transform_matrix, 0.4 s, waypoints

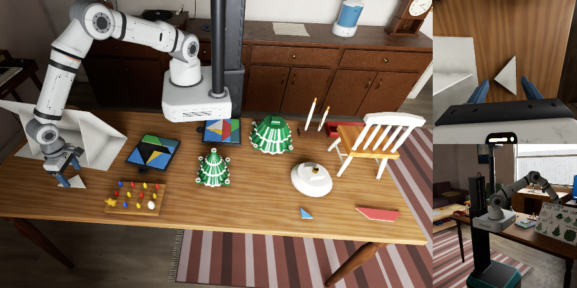R 522 431 40, 0 0 -100, 17 99 1, 71. Base. Camera 57 1037 774, -9 -70 -71, -99 11 2
matrix: -0.985 0.170 0.004 0.522 0.170 0.985 0.005 0.431 -0.003 0.005 -1.000 0.040; gripper: 0.071
base: 0.000 0.000 0.000

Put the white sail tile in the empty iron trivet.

matrix: -0.985 0.170 0.004 0.523 0.170 0.985 0.005 0.431 -0.003 0.006 -1.000 0.017
